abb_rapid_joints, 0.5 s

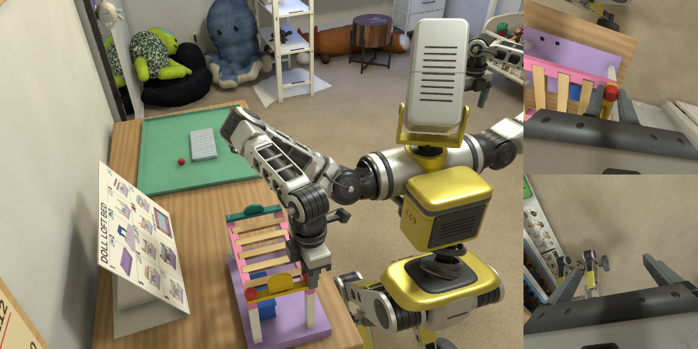R joints -5 115 28 116 -58 97 -145, 320 -338 220, 0 0 -100, 0 -100 0, 110. L joints 155 49 14 121 50 84 78, -169 390 206, 0 0 -100, -100 -5 0, 25. Torso joints 235. Base. Camera -711 583 913, 79 -16 -60, -26 -96 -8
T_ROB_R: MoveAbsJ [-4.5,115.0,27.6,115.9,-57.7,97.5,-144.7], vmax, fine, tool0;
T_ROB_R: g_MoveTo 110.0;
T_ROB_L: MoveAbsJ [155.1,49.1,13.9,121.3,50.2,84.3,77.6], vmax, fine, tool0;
T_ROB_L: g_MoveTo 25.3;
Set_torso [235.1];
Set_base [0.0,0.0,0.0];

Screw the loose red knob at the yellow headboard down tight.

T_ROB_R: MoveAbsJ [-4.5,115.0,27.7,115.8,-57.6,97.6,-144.8], vmax, fine, tool0;
T_ROB_L: MoveAbsJ [162.2,31.5,20.1,121.3,37.3,71.4,27.2], vmax, fine, tool0;
T_ROB_L: g_MoveTo 0.3;
Set_base [0.1,0.0,0.0];
